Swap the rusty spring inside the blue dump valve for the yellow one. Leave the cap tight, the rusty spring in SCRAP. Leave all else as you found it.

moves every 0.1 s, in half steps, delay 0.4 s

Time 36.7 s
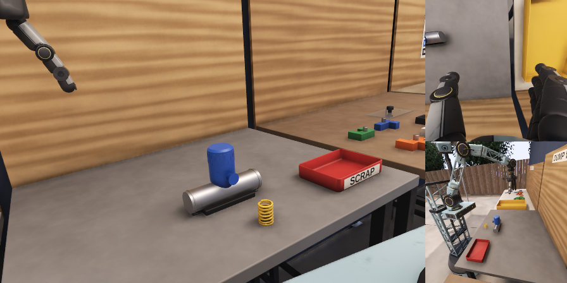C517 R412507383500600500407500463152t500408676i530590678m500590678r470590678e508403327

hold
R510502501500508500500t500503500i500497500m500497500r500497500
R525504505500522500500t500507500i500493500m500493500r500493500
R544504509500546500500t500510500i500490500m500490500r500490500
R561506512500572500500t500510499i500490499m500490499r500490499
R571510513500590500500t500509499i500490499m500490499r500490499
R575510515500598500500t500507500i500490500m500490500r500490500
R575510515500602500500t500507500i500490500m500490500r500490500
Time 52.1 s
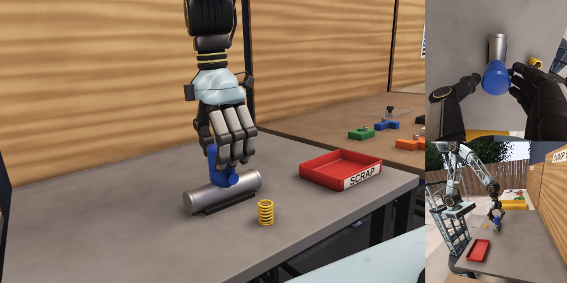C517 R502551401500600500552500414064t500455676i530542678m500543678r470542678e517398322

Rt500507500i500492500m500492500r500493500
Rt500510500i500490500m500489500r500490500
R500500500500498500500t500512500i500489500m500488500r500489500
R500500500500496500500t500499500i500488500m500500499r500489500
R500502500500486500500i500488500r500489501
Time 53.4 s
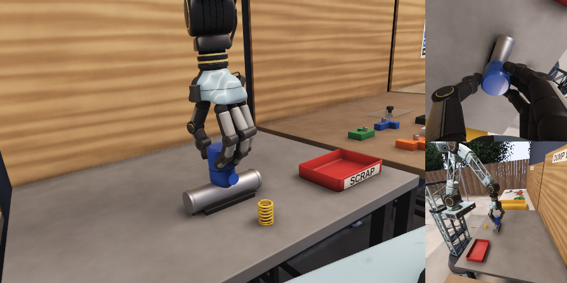C517 R502551401500600500575500434054t500459676i530522679m500537678r470520678e520397323

R501498502500404500500
R499498503500404500500
R499498503500404500500
R499498503500404500500
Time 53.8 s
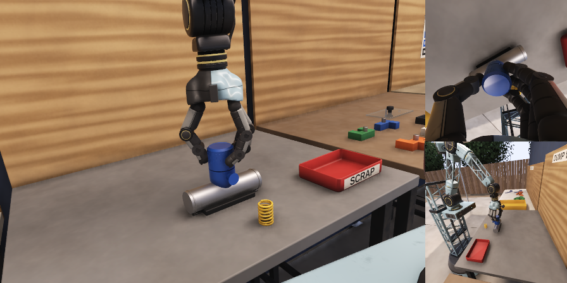C517 R502551401500600500600500507049t500464675i530522677m500537678r470520676e526397326

R498498504498404501500
R498498504498402501500
R498498504500402500500e532502512
R495498503500404500500
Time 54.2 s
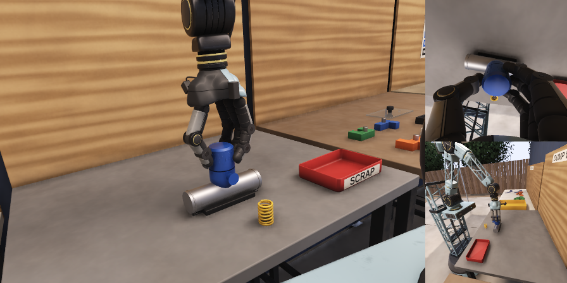C517 R502551400501600500572499570049t500464675i530522678m500537678r470519677e530397327

R495498503500404500500
R495498503498404501500
R494498502498404501500t500530490m500481495r500491497
R494498502500404500500
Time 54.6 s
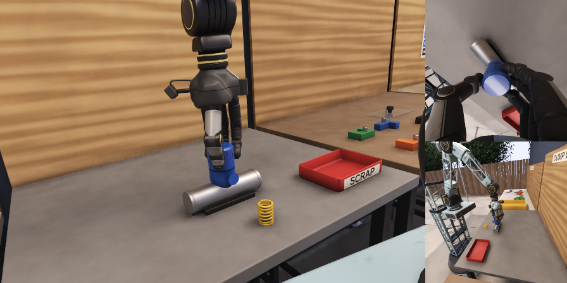C517 R502551401501600500509500600049t500464675i530522678m500536678r470519677e536397329

R494498502500404500500
R493498500500404500500
R494498499500404500500
R494498499500402500500
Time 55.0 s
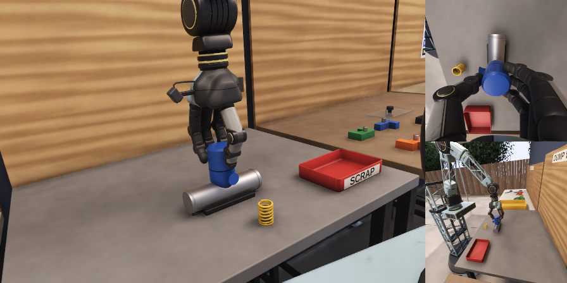C517 R502551401500600500443500582049t500463675i530521678m500536678r470519677e541398332

R494498499499402498500e535510517
R494498499499400498500
R496498498500400500500
R496498498500400500500
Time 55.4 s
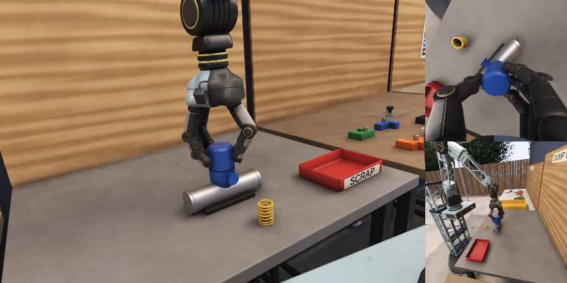C517 R502551401500600500403500526049t500463675i530521678m500536678r470519677e547398334

R496498498500400500500
R498498497499398498500
R498498497500398500500
R498498497500400500500e548520521
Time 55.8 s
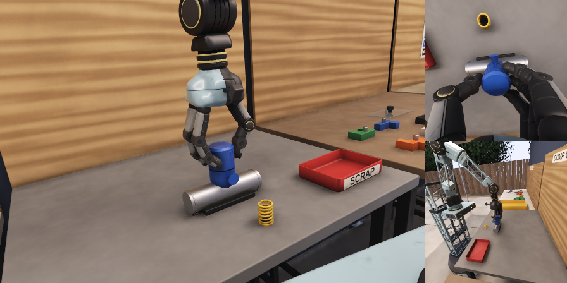C517 R502551401500600500411500455049t500463675i530521678m500536678r470519677e555401337

R498498497502400499500
R499498498502400499500
R499498498500400500500
R500498500500400500500
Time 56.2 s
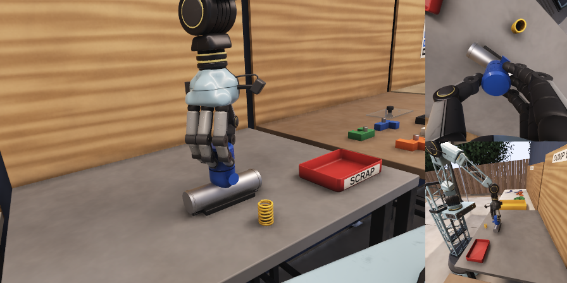C517 R501551401500600500456500410049t500463675i530521678m500536678r470519677e563404341

R500498500500402500500e556536530
R500498500500432500500
R500498500500470500500
hold
